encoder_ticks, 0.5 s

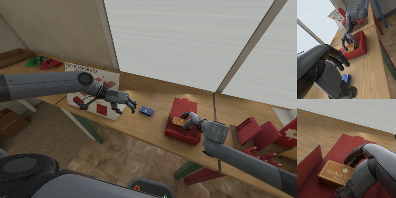R joints 20 72 -57 133 11 -48 104, 484 -126 29, 8 45 -89, 99 -16 1, 63, tips 17 8 124, 27 86 125, 6 90 125, -13 42 59. L joints 40 109 -44 137 141 -37 -55, 412 189 155, 5 -20 -98, -27 94 -20, 50, tips 17 -14 123, 27 -80 124, 6 -80 124, -13 -40 67. Torso joints 608. Base. Head 11 46. Camera 129 16 565, 68 14 -72, 20 -98 0
2273,2864,1399,3556,2173,1504,3227,63,17,8,124,27,86,125,6,90,125,-13,42,59,2507,3290,1552,3609,3648,1629,1428,50,17,-14,123,27,-80,124,6,-80,124,-13,-40,67,608,0,0,2048,2178,2569

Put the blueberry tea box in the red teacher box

2385,2956,1407,3628,2351,1492,3134,70,17,3,124,27,90,125,6,91,125,-13,40,66,2507,3291,1553,3609,3649,1628,1427,50,17,-13,124,27,-79,124,6,-80,125,-13,-41,67,608,0,0,2048,2179,2569
